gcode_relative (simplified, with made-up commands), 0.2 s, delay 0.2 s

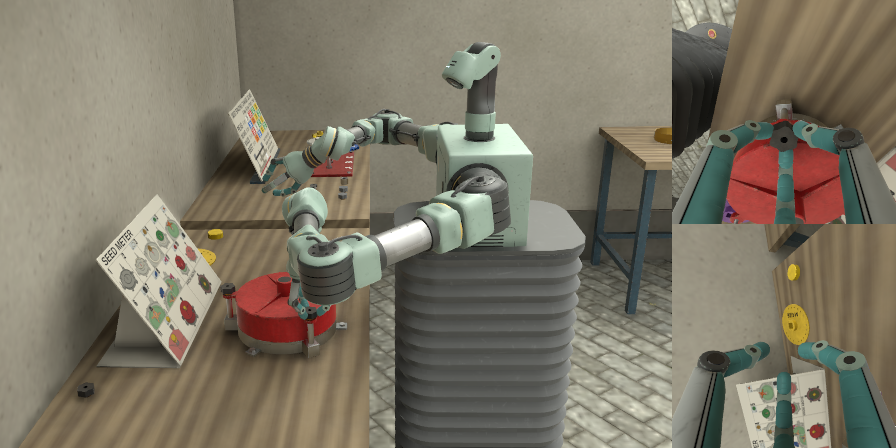R 557 -354 235, 79 -21 -58, -35 61 -71, 38, tips 0 -27 147, 23 14 146, -23 13 146. L 403 158 115, 0 0 -100, 58 81 0, 26, tips 0 20 145, 16 -13 146, -21 -9 146. Base. Camera 256 1487 844, 6 -93 -37, -100 -5 -3

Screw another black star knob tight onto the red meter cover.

T1 G91 G1 X0.0 Y0.0 Z0.0 A0.0 B0.0 C0.0 S37.5
T2 G91 G1 X0.0 Y0.0 Z0.0 A0.0 B0.0 C-2.3 S11.7
T2 M100 (index) 0.4 1.3 0.1
